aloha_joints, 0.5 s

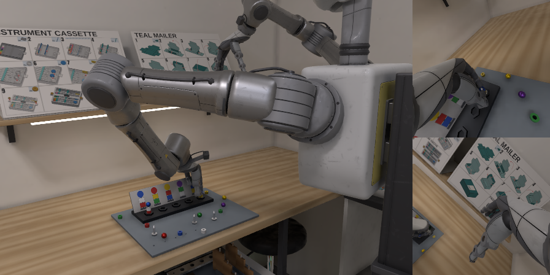R joints 102 65 -56 106 -95 97 -117, 545 -139 452, 0 0 -100, 100 0 0, 104, tips 9 -10 133, 25 112 135, 7 113 135, -11 113 131. L joints 91 50 -126 112 -5 -10 115, 534 40 39, -15 -15 -98, -63 77 -2, 1, tips 18 -39 122, 19 -64 124, 7 -48 73, -11 -45 65. Torso joints 747. Base. Camera -249 820 497, 67 -70 -23, -73 -69 -2
[1.594, 0.868, -2.206, 1.956, -0.092, -0.173, 2.015, 0.01, 0.018, -0.039, 0.122, 0.019, -0.064, 0.124, 0.007, -0.048, 0.073, -0.011, -0.045, 0.065, 1.775, 1.134, -0.979, 1.853, -1.661, 1.687, -2.036, 1.00, 0.009, -0.010, 0.133, 0.025, 0.112, 0.135, 0.007, 0.113, 0.135, -0.011, 0.113, 0.131, 0.747, 0.000, 0.000, 0.000]

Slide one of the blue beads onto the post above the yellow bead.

[1.594, 0.868, -2.206, 1.957, -0.092, -0.173, 2.016, 0.02, 0.018, -0.038, 0.122, 0.019, -0.065, 0.124, 0.007, -0.048, 0.073, -0.011, -0.045, 0.065, 1.775, 1.134, -0.978, 1.853, -1.661, 1.687, -2.036, 1.00, 0.009, -0.010, 0.133, 0.025, 0.112, 0.135, 0.007, 0.113, 0.135, -0.011, 0.113, 0.131, 0.747, 0.000, 0.000, 0.000]
